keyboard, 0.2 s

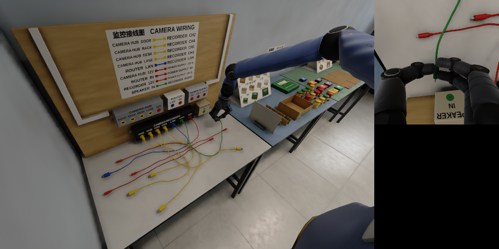R 264 747 889, -3 100 6, -93 -1 -38, 0, tips 0 -13 159, 15 8 160, -15 12 161. Base. Camera 822, 4 68 74, 100 -6 0

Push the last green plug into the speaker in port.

> a30 f5 w22 q10 x1
